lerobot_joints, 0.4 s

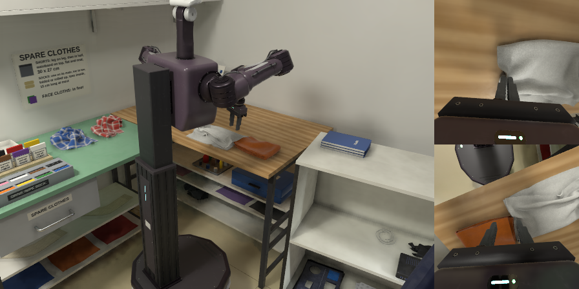R joints 106 5 -112 101 -61 12 10, 395 63 937, -2 10 -99, 6 99 10, 42. L joints 92 76 -115 105 -62 0 -51, 409 359 850, 3 -14 -99, 20 -97 14, 3. Torso joints 751. Base. Camera -772 -1220 1661, 57 70 -43, 78 -63 2
{"right_j1.pos": 105.9, "right_j2.pos": 5.1, "right_j3.pos": -112.4, "right_j4.pos": 100.9, "right_j5.pos": -60.5, "right_j6.pos": 12.0, "right_j7.pos": 9.9, "right_grip.pos": 38, "left_j1.pos": 91.8, "left_j2.pos": 75.7, "left_j3.pos": -115.3, "left_j4.pos": 105.2, "left_j5.pos": -62.0, "left_j6.pos": 0.4, "left_j7.pos": -50.5, "left_grip.pos": 3, "t1.pos": 751.2, "forward.pos": 0.0, "left.pos": 0.0, "turn_left.pos": 0.0}

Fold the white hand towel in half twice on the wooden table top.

{"right_j1.pos": 105.8, "right_j2.pos": 5.1, "right_j3.pos": -112.4, "right_j4.pos": 100.9, "right_j5.pos": -60.5, "right_j6.pos": 11.9, "right_j7.pos": 9.9, "right_grip.pos": 38, "left_j1.pos": 91.9, "left_j2.pos": 71.7, "left_j3.pos": -113.7, "left_j4.pos": 100.2, "left_j5.pos": -62.6, "left_j6.pos": 3.8, "left_j7.pos": -50.7, "left_grip.pos": 5, "t1.pos": 751.2, "forward.pos": 0.0, "left.pos": 0.0, "turn_left.pos": 0.0}
